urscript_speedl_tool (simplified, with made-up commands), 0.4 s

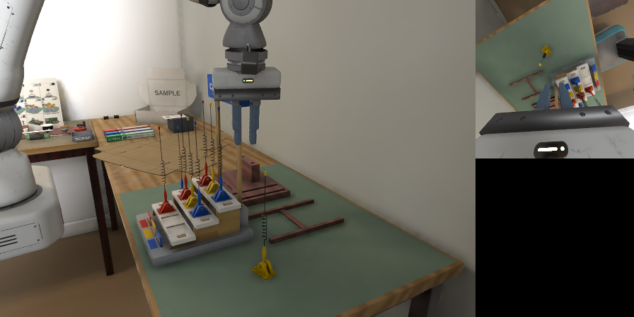R 11 160 583, -2 99 10, -99 0 -12, 17. Base. Camera 431, 0 33 95, 100 1 0

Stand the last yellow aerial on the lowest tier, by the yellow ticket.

speedl(in_tool([0.071, -0.063, 0.062, 0.02, 0.19, 0.20]), a=5)
rq_move(216)
set_base([0.000, 0.000, 0.000])
